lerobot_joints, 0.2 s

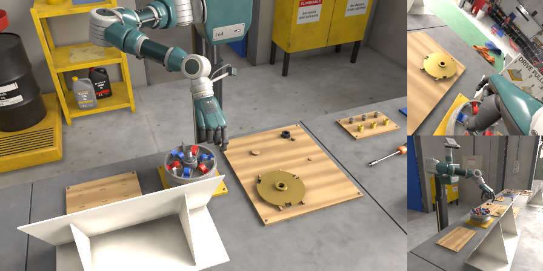R joints 108 60 -115 105 -114 54 -125, 589 -237 1014, 0 0 -100, 100 2 0, 45, tips 15 4 123, 15 85 120, 6 43 74, -10 40 66, -21 40 59. Torso joints 723. Base. Camera 1333 -543 1670, -74 27 -62, 36 93 -3
{"j1.pos": 108.1, "j2.pos": 59.6, "j3.pos": -115.4, "j4.pos": 105.5, "j5.pos": -114.0, "j6.pos": 53.6, "j7.pos": -125.3, "grip.pos": 47, "thumb_x.pos": 15.0, "thumb_y.pos": 4.4, "thumb_z.pos": 123.1, "index_x.pos": 14.8, "index_y.pos": 85.3, "index_z.pos": 120.1, "middle_x.pos": 6.2, "middle_y.pos": 43.5, "middle_z.pos": 74.0, "ring_x.pos": -9.6, "ring_y.pos": 40.4, "ring_z.pos": 65.6, "little_x.pos": -21.4, "little_y.pos": 39.5, "little_z.pos": 59.0, "t1.pos": 723.2, "forward.pos": 0.0, "left.pos": 0.0, "turn_left.pos": 0.0}

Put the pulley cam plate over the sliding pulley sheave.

{"j1.pos": 105.8, "j2.pos": 50.2, "j3.pos": -115.0, "j4.pos": 97.6, "j5.pos": -110.2, "j6.pos": 49.3, "j7.pos": -129.4, "grip.pos": 34, "thumb_x.pos": 16.0, "thumb_y.pos": 15.4, "thumb_z.pos": 107.1, "index_x.pos": 15.8, "index_y.pos": 80.3, "index_z.pos": 111.1, "middle_x.pos": 6.1, "middle_y.pos": 43.5, "middle_z.pos": 74.1, "ring_x.pos": -9.6, "ring_y.pos": 39.9, "ring_z.pos": 65.1, "little_x.pos": -21.2, "little_y.pos": 39.5, "little_z.pos": 58.3, "t1.pos": 723.8, "forward.pos": 0.0, "left.pos": 0.0, "turn_left.pos": 0.0}
